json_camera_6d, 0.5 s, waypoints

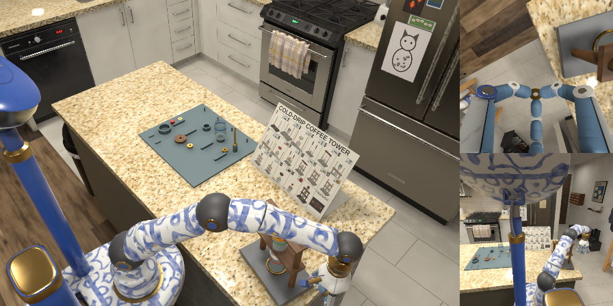R 280 409 1053, -1 73 69, 24 -66 71, 16, tips 0 -17 132, 13 7 133, -13 7 133. Base. Camera 1163, 0 -73 -68
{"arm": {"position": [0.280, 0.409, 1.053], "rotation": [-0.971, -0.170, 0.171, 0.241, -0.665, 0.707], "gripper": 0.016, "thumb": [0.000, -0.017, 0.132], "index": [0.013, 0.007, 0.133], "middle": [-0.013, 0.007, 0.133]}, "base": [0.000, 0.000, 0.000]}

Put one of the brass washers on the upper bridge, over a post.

{"arm": {"position": [0.245, 0.302, 0.987], "rotation": [-0.996, -0.066, 0.063, 0.091, -0.681, 0.726], "gripper": 0.001, "thumb": [0.000, -0.015, 0.131], "index": [0.009, 0.005, 0.130], "middle": [-0.009, 0.005, 0.130]}, "base": [0.000, 0.000, 0.000]}
